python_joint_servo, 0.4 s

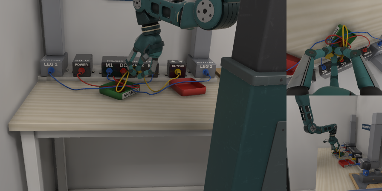R joints -28 6 91 -6 -111 -14, 412 169 873, 35 24 -90, 68 60 43, 11, tips 0 -16 152, 9 5 150, -14 8 152. Torso joints 814. Base. Camera -548 377 1189, 90 -22 -38, -22 -97 4
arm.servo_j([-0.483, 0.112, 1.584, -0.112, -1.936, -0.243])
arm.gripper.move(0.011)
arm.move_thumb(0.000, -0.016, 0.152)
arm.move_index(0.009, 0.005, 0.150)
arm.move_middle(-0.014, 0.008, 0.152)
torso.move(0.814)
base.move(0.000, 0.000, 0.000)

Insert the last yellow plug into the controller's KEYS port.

arm.servo_j([-0.447, 0.243, 1.359, -0.460, -1.722, -0.885])
arm.gripper.move(0.000)
arm.move_thumb(0.000, -0.003, 0.145)
arm.move_index(-0.002, -0.002, 0.143)
arm.move_middle(0.002, -0.001, 0.143)
